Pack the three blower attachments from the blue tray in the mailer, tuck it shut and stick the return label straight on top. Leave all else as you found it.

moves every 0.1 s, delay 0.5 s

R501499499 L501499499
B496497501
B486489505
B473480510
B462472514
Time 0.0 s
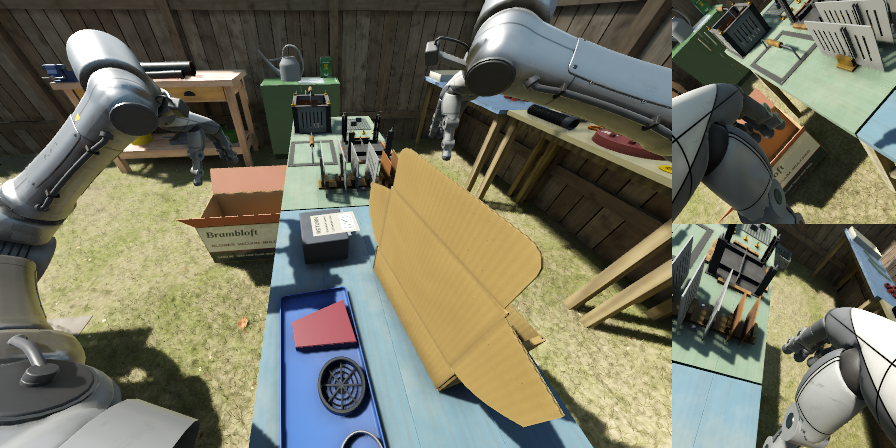C542 R555548369500600500522500598104t509490633i525612635m507613635r489613631e618528294 L427564369500600500478500402104t509510633i525388635m506387635r489387631e366567302 E513541

B458468515
B459469514
B467475512
B479485508
hold
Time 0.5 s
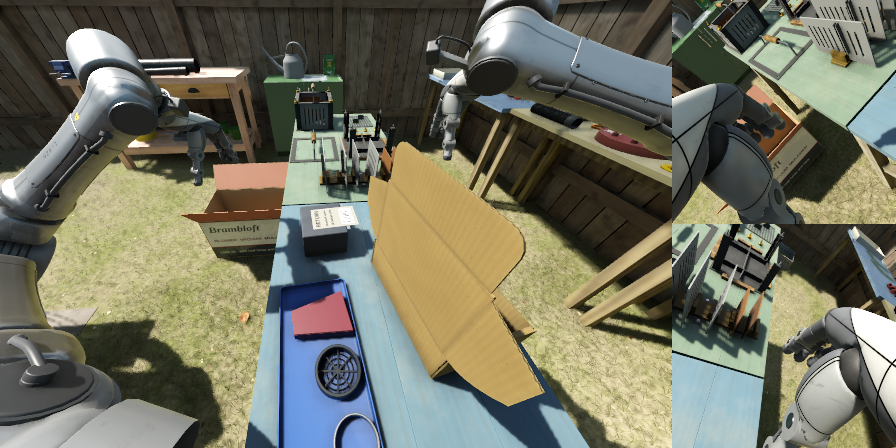C542 R555548368500600499522501598104t509490633i525612635m507613635r489613631e618528294 L428564369500600499478499402104t509510633i525388635m506387635r489387631e366567303 E513541

R498501502 B499499500
hold
L500498497 B498499501
B497498501
B496497501
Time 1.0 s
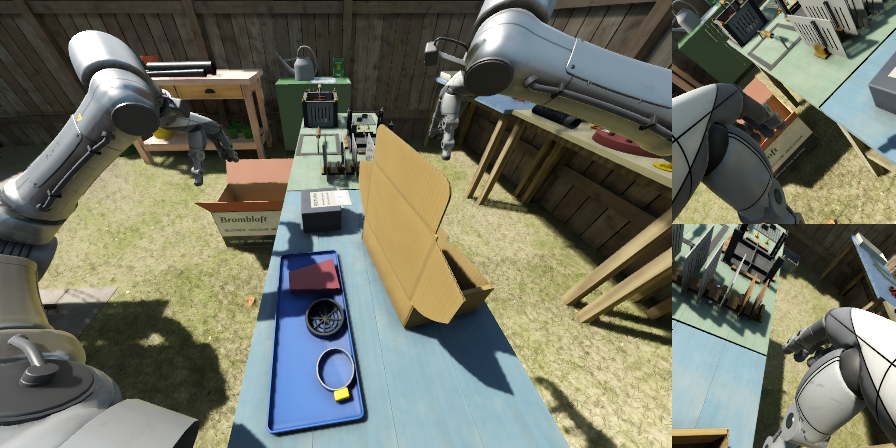C542 R555547369500600500522500598104t509490633i525612635m507613635r489613631e617529297 L427563370500600500478500402104t509510633i525388635m506387635r489387631e365568304 E513541

B495496501
B495496502
B494496502
B494496502
B493495503
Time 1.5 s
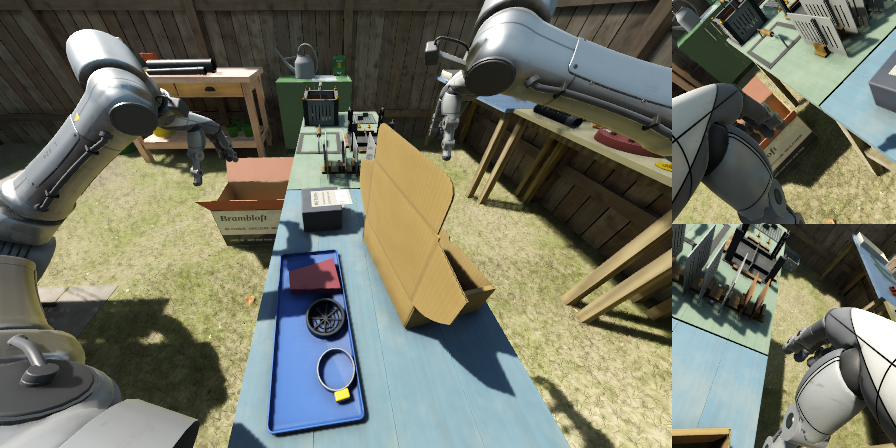C542 R555548368500600500522500598104t509490633i525612635m507613635r489613631e618528295 L427564369500600500478500402104t509510633i525388635m506387635r489387631e366567302 E513541

B493494503
B492494503
B492494503
B491494503
B491494503
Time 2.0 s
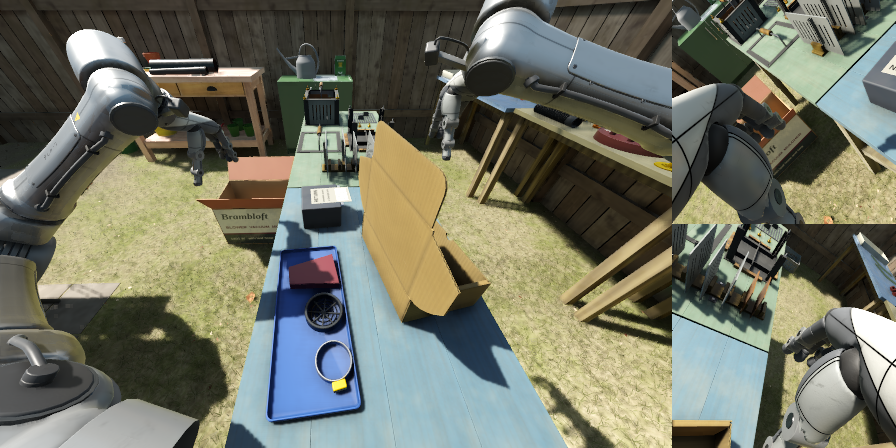C542 R555548369500600500522500598104t509490633i525612635m507613635r489613631e618528295 L427564369500600500478500402104t509510633i525388635m506387635r489387631e366567302 E513541

B491494503
B491493503
B491493503
B491493503
B491493503
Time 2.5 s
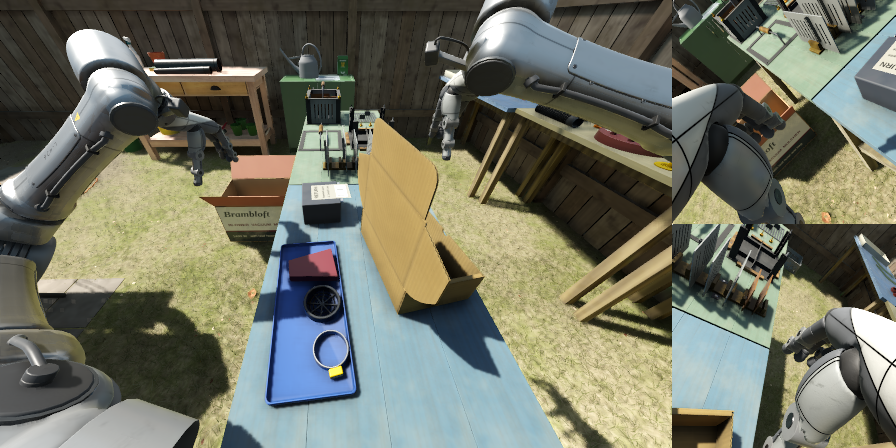C542 R555548369500600500522500598104t509490633i525612635m507613635r489613631e618528295 L427564369500600500478500402104t509510633i525388635m506387635r489387631e366567303 E513541

B491493503
B492494503
B492494503
B492494503
B492495503
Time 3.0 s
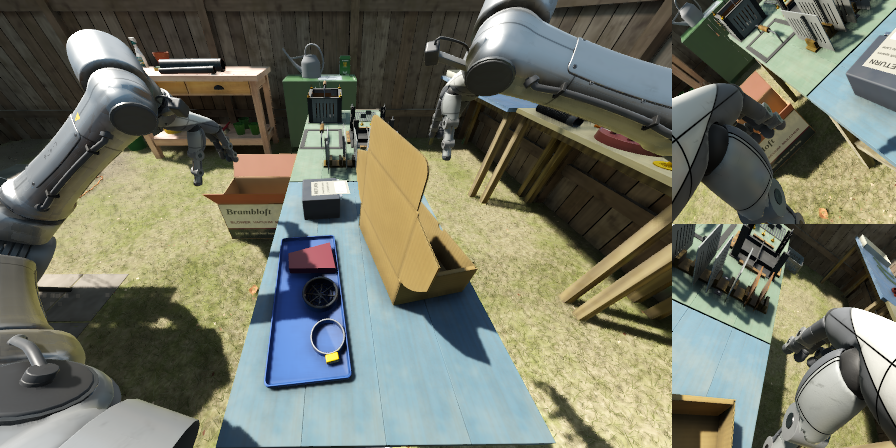C542 R555548369500600500522500598104t509490633i525612635m507613635r489613631e618528295 L427564369500600500478500402104t509510633i525388635m506387635r489387631e366567303 E513541

B493495503
B494495502
B494496502
B495496502
B495497502
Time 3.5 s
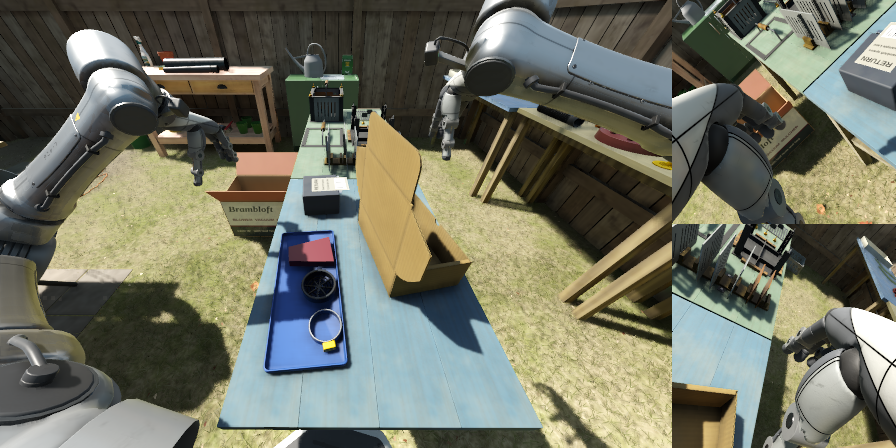C542 R555548369500600500522500598104t509490633i525612635m507613635r489613631e618528295 L427564369500600500478500402104t509510633i525388635m506387635r489387631e366567303 E513541

B496497502
B497498501
B498498501
hold
hold
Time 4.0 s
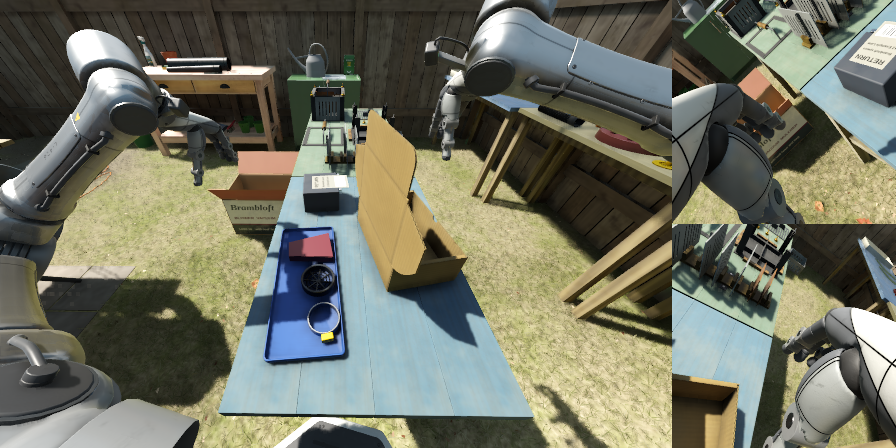C542 R555548369500600500522500598104t509490633i525612635m507613635r489613631e618528295 L427564369500600500478500402104t509510633i525388635m506387635r489387631e366567302 E513541

hold
hold
hold
hold
hold
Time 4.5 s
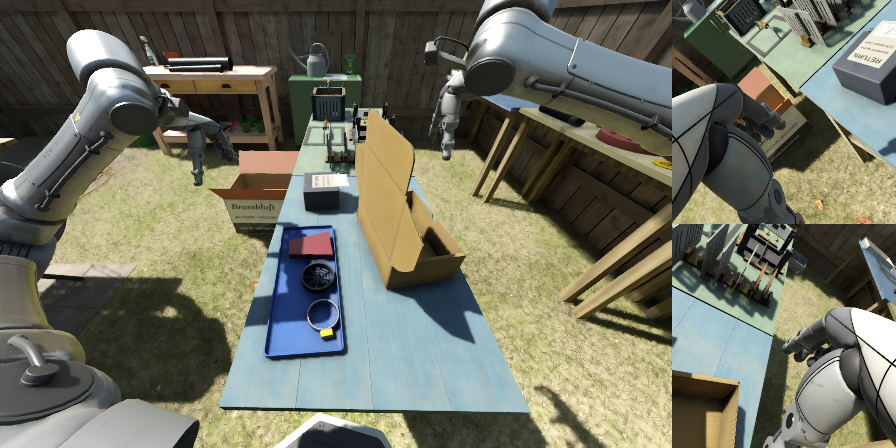C542 R555548369500600500522500598104t509490633i525612635m507613635r489613631e618528295 L427564369500600500478500402104t509510633i525388635m506387635r489387631e366567302 E513541

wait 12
E492502
E472506
E444513
E412520
E383526
E360531
E343535
E333538
E331538
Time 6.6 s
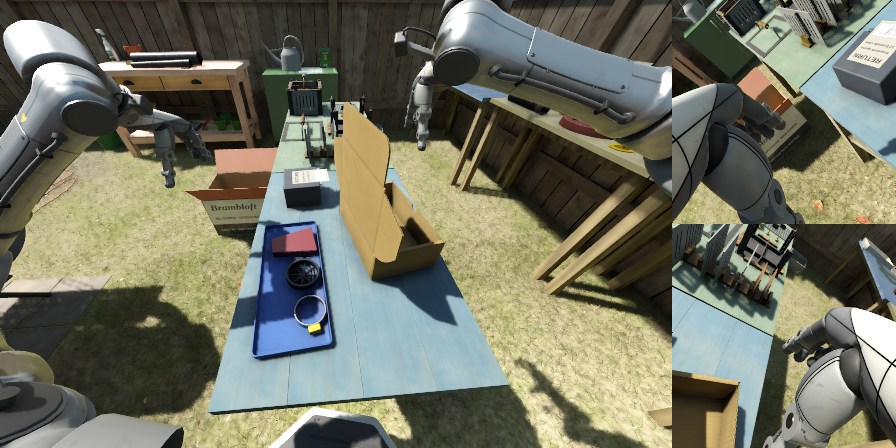C544 R536547375500600500509500600104t509490633i525612635m507613635r489613631e608528310 L409563359500600500491500400104t509510633i525388635m506387635r489387631e357567284 E505543

E338536
E352533
E374528
E402522
E435515
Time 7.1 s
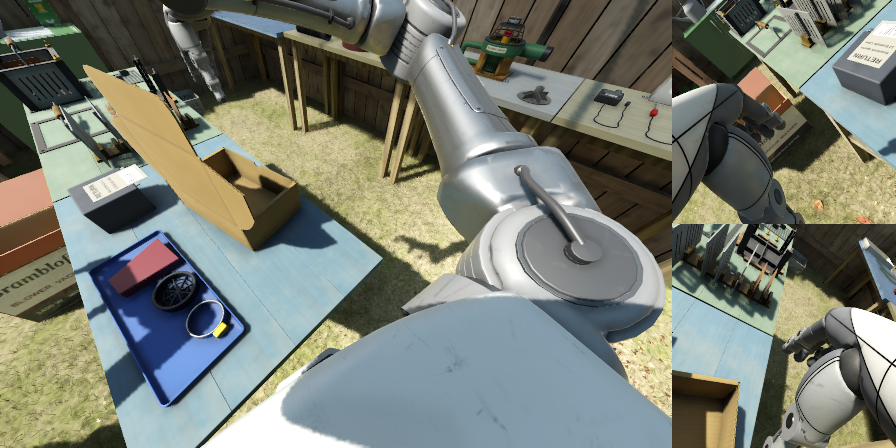C553 R424543362500600500438500578104t509490633i525612635m507613635r489613631e521524365 L343559263500600500562500422104t509510633i525388635m506387635r489387631e356563173 E462553

hold
hold
hold
hold
hold
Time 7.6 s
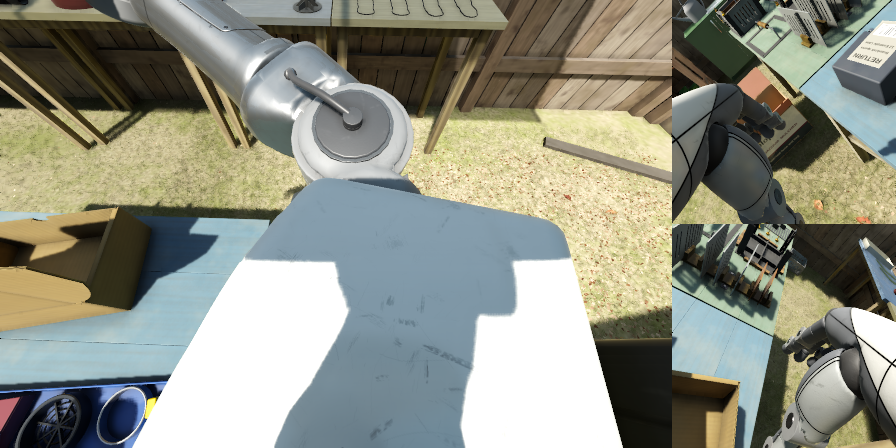C562 R358540290500600500403500523104t509490633i525612635m507613635r489613631e433521352 L355557162500600500597500477104t509510633i525388635m506387635r489387631e421560100 E424561

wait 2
R512501513499500498500
R524504525499500496500
R533505537498501493500
R537506541497501491500
R538507542497500490500
